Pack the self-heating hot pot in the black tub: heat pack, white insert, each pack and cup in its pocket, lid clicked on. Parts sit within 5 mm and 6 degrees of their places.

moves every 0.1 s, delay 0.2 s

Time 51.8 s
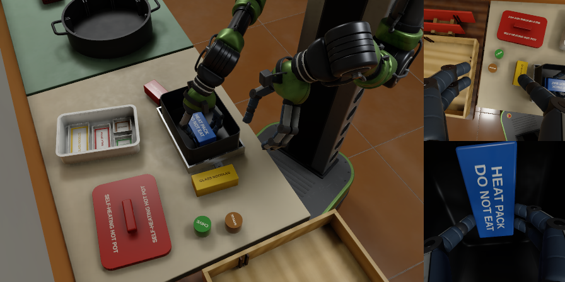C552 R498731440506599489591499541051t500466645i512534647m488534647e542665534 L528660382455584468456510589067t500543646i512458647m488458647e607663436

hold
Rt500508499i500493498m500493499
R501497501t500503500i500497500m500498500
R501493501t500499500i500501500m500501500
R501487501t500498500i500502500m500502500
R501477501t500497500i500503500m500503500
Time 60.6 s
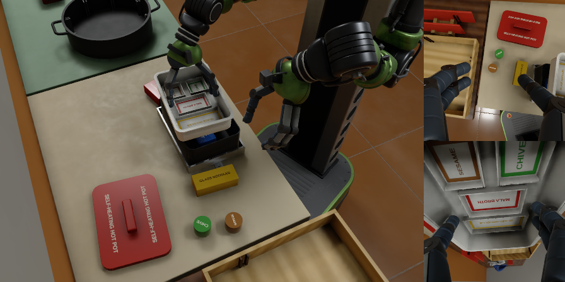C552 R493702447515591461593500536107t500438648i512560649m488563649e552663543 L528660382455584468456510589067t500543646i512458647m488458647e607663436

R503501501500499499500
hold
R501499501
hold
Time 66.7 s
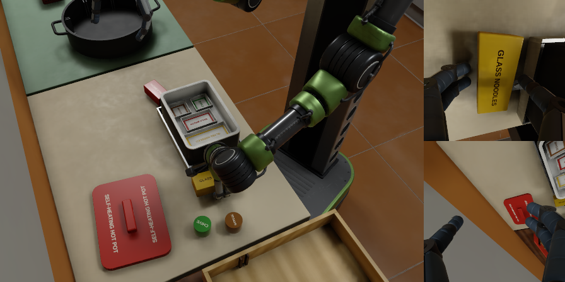C552 R450650455467590473594530485091t500445646i512553647m488553647e528663514 L506733400493598520469479593066t500543646i512459647m488459647e580651421

Lt500498500i500500499m500500499
Lt500496499i500502499m500502499
Lt500492497i500505498m500505498
Lt500490497i500508498m500508498
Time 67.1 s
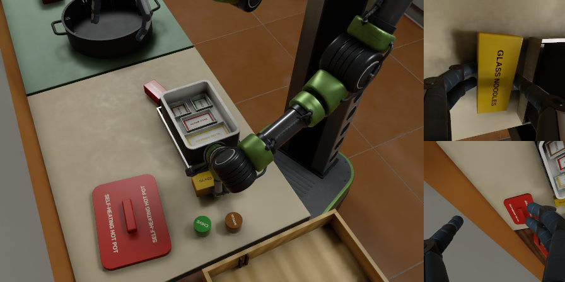C552 R450650455467590473594530485091t500445646i512553647m488553647e528663514 L506733400493598520469479593049t500534646i512468647m488467647e580651421

L501497501
L501490501t500490499i500510499m500510499
L501481501500502500500
L501473502500509500500
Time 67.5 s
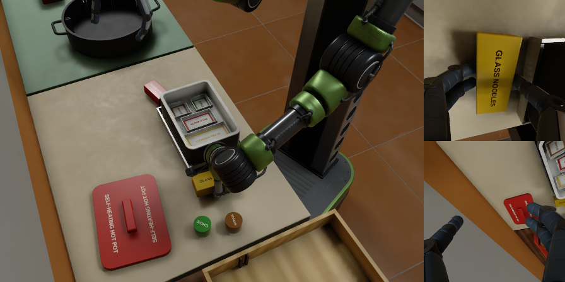C552 R450650455467590473594530485091t500445646i512553647m488553647e528663514 L506732400493598520469479593046t500531645i512468646m488468646e580651421

L500467503499517500500
L500460505494523504500
L500456507488524509500
L502457510481523516500
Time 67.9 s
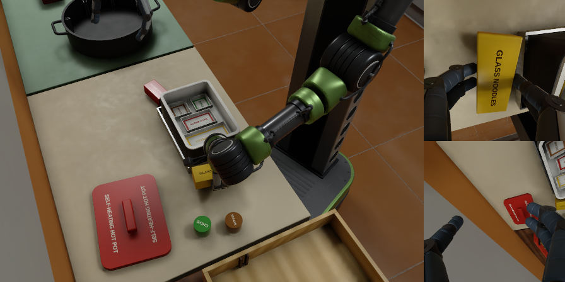C552 R450650455467590473594530485091t500445646i512553647m488553647e528663514 L506722401495598519484481597046t500532645i512469647m488468647e580651422

L502459512476521521500
L503465514474523523500
L502469513474525521500
L502475512474528517500
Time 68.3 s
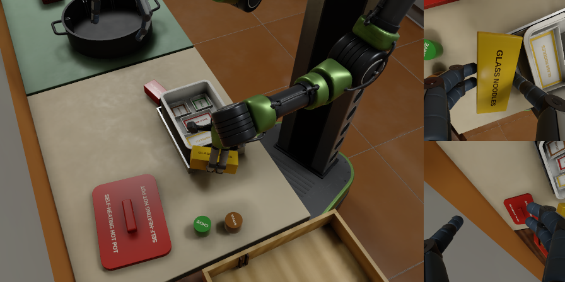C552 R450650455467590473594530485091t500445646i512553647m488553647e528663514 L506710403479598501509501600046t500532645i512469647m488468647e588657430

L501479511473530514500
L501483510473531510500
L500485510473532507500
L500487510473533504500
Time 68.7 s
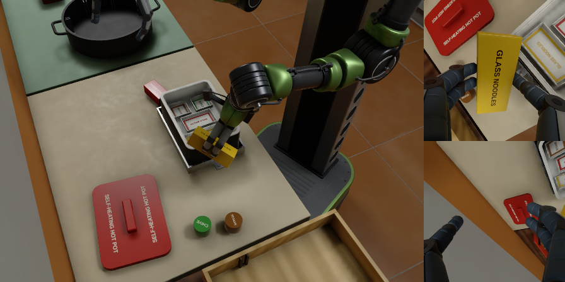C552 R450650455467590473594530485091t500445646i512553647m488553647e528663514 L506700407454587482540539583046t500532645i512469647m488469647e600662441

L501488510474533501500
L501490509474533498500
L500491509474534495500
L500492509474534493500
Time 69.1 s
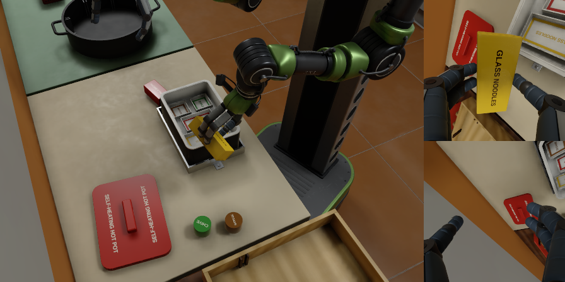C552 R450650455467590473594530485091t500445646i512553647m488553647e528663514 L506697409444579476562560552046t500532645i512469647m488469647e604663444

L500493509475534491500
L500493509476533488500
L499493510477533486500
L498494511477532484500
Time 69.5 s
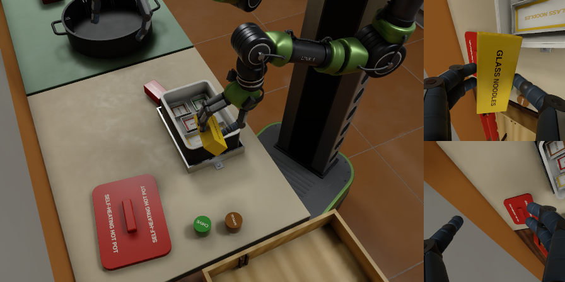C552 R450650455467590473594530485091t500445646i512553647m488553647e528663514 L505694412440576476578563504046t500532645i512469647m488469647e606664446

L498495512478532482500
L498496513479531480500
L498496514480531478500
L498498516482530476500
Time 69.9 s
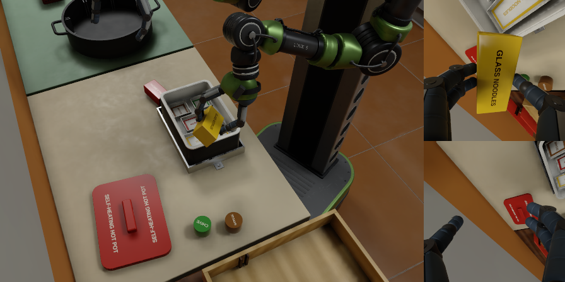C552 R450650455467590473594530485091t500445646i512553647m488553647e528663514 L505693416445581477580543458046t500532645i512469647m488469647e604663448

L497499518484529474500
L496503521487529472500
L495507524490528470500
L495514526495526470500
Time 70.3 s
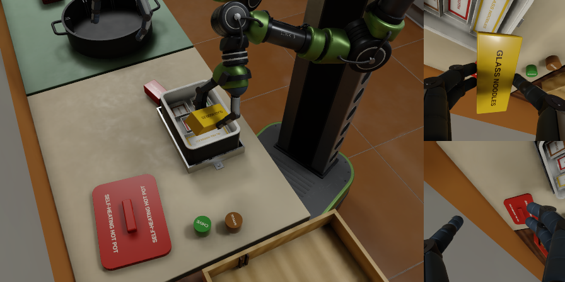C552 R450650455467590473594530485091t500445646i512553647m488553647e528663514 L504693422464590476564505423046t500532645i512469647m488469647e597662450

R501499500 L495518526498523471500
L496518522501518477500
L498515516502512483500
L500509509
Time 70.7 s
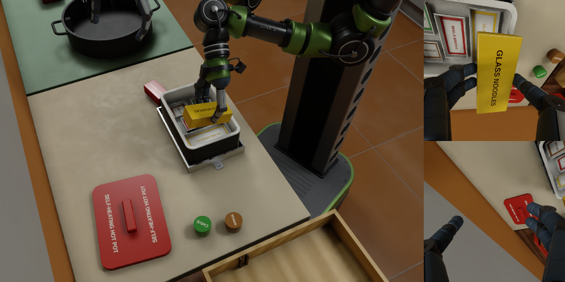C552 R450650455467590473594530485091t500445646i512553647m488553647e528663514 L503698430487596477540484410046t500532645i512469647m488469647e589660452

L501504504501502496500
hold
hold
hold
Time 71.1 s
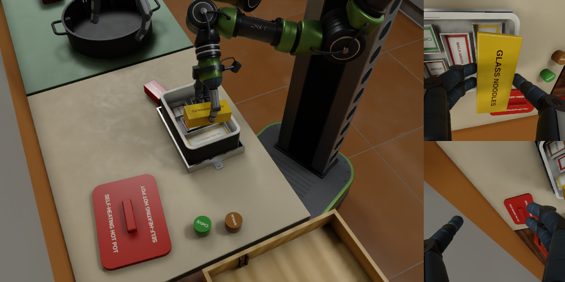C552 R450650455467590473594530485091t500445646i512553647m488553647e528663514 L502701433496598479531481407046t500532645i512469647m488469647e585658454

hold
hold
hold
L502500500
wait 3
L501498500
R502494500e500495499 L501494500e499494500
R502486500e500486499 L501486500e499486500
R502477500e499478499 L501478500e499478500
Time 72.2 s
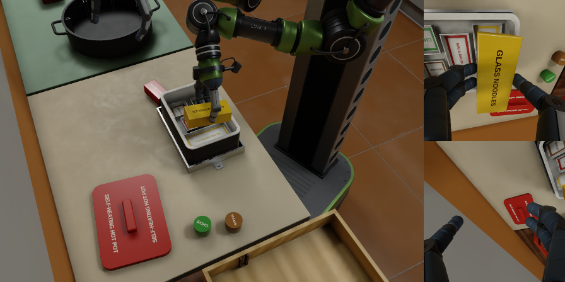C552 R450650455467590473594530485091t500445646i512553647m488553647e528663514 L502701433496598479531481407046t500532645i512469647m488469647e585658454

R502473501e500474499 L502474500e499474500
R502476501e500476500 L502476500e499475500
R501483501e500483500 L502483500e500483500
R501492500
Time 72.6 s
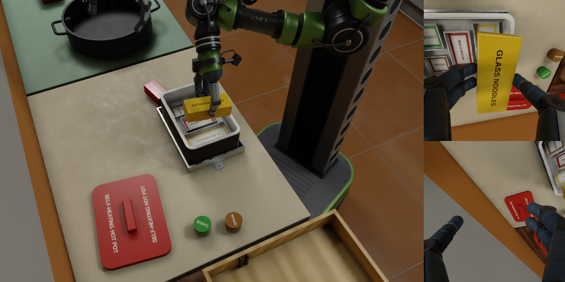C552 R450643455467590473594530485091t500445646i512553647m488553647e528658514 L502694433496598479531481407046t500532645i512469647m488469647e585652454

hold
hold
hold
hold
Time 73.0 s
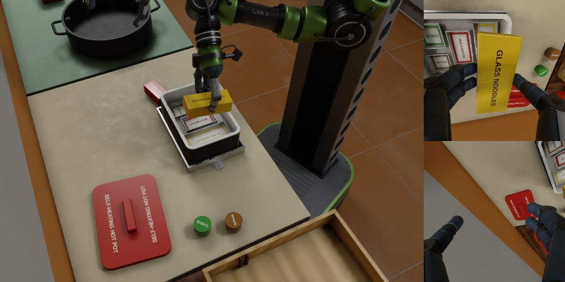C552 R450640455467590473594530485091t500445646i512553647m488553647e528653514 L502691433496598479531481407046t500532645i512469647m488469647e585648454

L501501501500500499500
L501514501500497497500
L500529500501493494500
L500538500501491493500
L499538500502491493500
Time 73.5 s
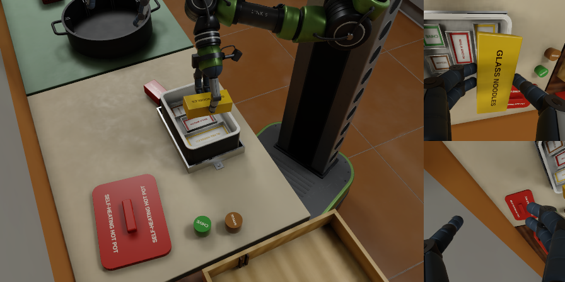C552 R450640455467590473594530485091t500445646i512553647m488553647e528653514 L502692433498598479532481407046t500532645i512469647m488469647e584648454

L500526500501493495500
hold
L502503500
hold
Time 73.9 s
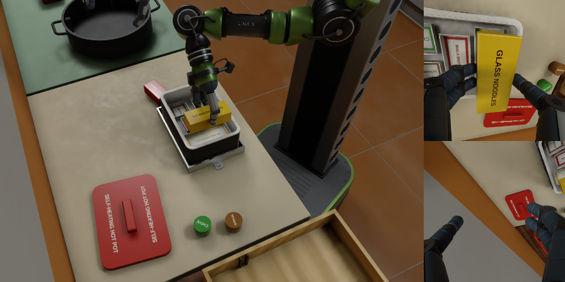C552 R450640455467590473594530485091t500445646i512553647m488553647e528653514 L502705433508598481539479410046t500532645i512469647m488469647e577644454

hold
hold
L501513499501501501500
L501526499501502501500
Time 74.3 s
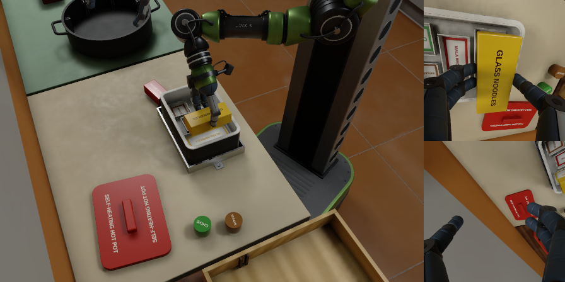C552 R450640455467590473594530485091t500445646i512553647m488553647e528653514 L502706433509598481540479411046t500532645i512469647m488469647e576644454

L502531499
L502527500
L502520500
L501515500
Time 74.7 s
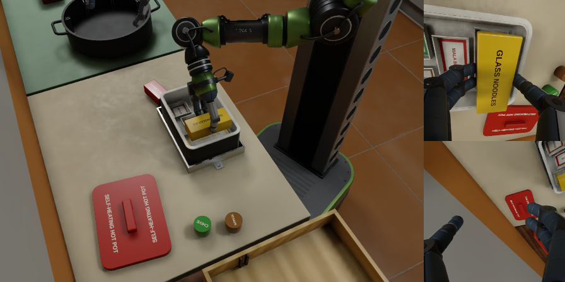C552 R450640455467590473594530485091t500445646i512553647m488553647e528653514 L502713433508598481539480410046t500532645i512469647m488469647e575644454

L501510500
L501508500
hold
hold
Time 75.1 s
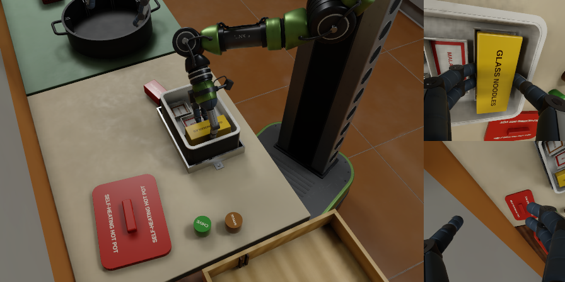C552 R450640455467590473594530485091t500445646i512553647m488553647e528653514 L502719433508598481539480410046t500532645i512469647m488469647e573643454

hold
hold
Rt500507500i500492500m500493500 L501499501t500495499i500504499m500504499
Rt500511500i500489500m500489500 L501498501t500500501i500501500m500501500
Rt500511500i500489500m500489500 Lt500502500i500498500m500498500
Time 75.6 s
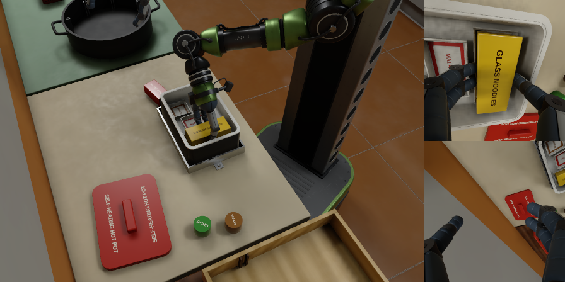C552 R450640455467590473594530485091t500445646i512553647m488553647e528653514 L502720433508598481539480410046t500532645i512469647m488469647e573642454

Rt500500499i500500499m500500499 L501497501t500503500i500497500m500497500
Rt500504500i500497500m500497500 L502494500i500497500m500497500
Ri500497500m500497500 L502487500
Rt500505500i500495500m500495500 L502476500t500501500
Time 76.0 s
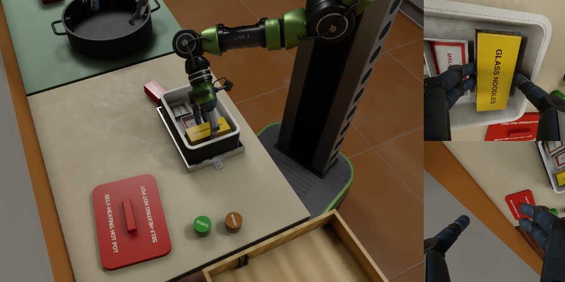C552 R450640455467590473594530485075t500453645i512545647m488545647e528653514 L502719433508598481539480410052t500535646i512466647m488466647e573643454

Rt500501500i500499500m500499500 L503466499501499501500
Rt500505500i500496500m500496500 L511460492502495508500
Rt500502500i500498500m500498500 L521458484504489517500
Rt500504500i500497500m500497500 L534457476505482527500
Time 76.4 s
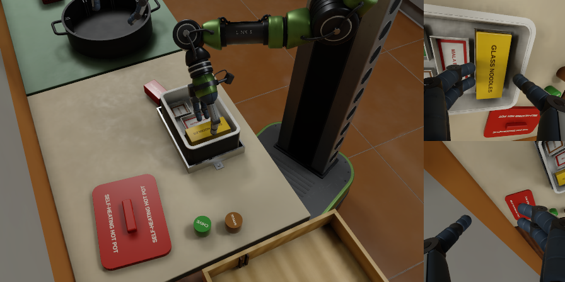C552 R450640455467590473594530485067t500458646i512541647m488541647e528653514 L502711433507598482540481410053t500536646i512465647m488465647e576644453

R504498499t500500499i500499500m500499500 L543456470507476534500
R509499493t500499500 L548458468509469537500
R516500484501500500500t500499500 L546463469511463538500
R527503469501500498500 L541469472514458535500
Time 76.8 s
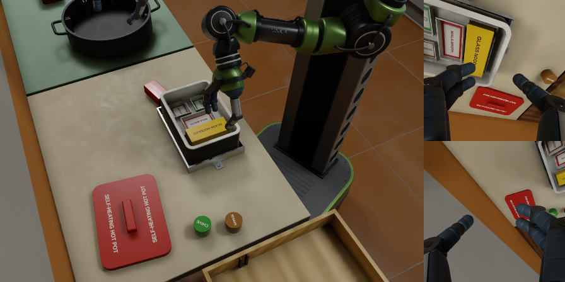C552 R450640454467590473594530485061t500461645i512539647m488539647e528653514 L512697424479597488561503420053t500536646i512465647m488465647e595652450

R537506456500500497500 L536474475517456532500
R545511446500499496500 L531479478521456528500
R550516441500499495500 L528482481524456525500
R552520440500499494500 L526484483526456523500
